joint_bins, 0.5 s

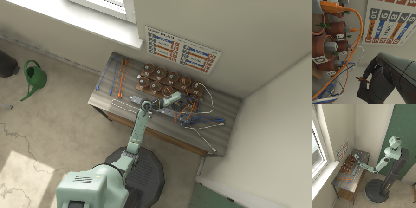R joints -4 7 105 -74 -70 9, 604 -198 176, -6 -90 -44, 88 -25 40, 1, tips 23 41 128, 25 67 131, 8 54 76, -14 52 67. Torso joints 594. Base. Camera 231 -148 1519, 22 10 -97, 38 -92 0

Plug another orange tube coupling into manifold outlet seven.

105 95 136 140 148 96 0 128 130 127 129 126 127 128 128 128 128 128 129 128 128 128 128
